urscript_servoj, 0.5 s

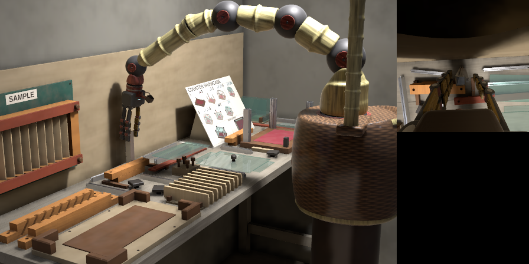R joints -4 58 17 48 -2 49 12, 862 53 989, 14 -2 -99, -11 -99 0, 56. Torso joints 394. Base. Camera -314 1939 1556, 41 -88 -25, -91 -42 -1
servoj([-0.0706, 1.0161, 0.2972, 0.8328, -0.0331, 0.8466, 0.2019])
rq_move(147)
set_torso([0.394])
set_base([0.000, 0.000, 0.0000])

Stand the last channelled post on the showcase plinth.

servoj([-0.0707, 1.0125, 0.3001, 0.8367, -0.0322, 0.8399, 0.2017])
rq_move(239)
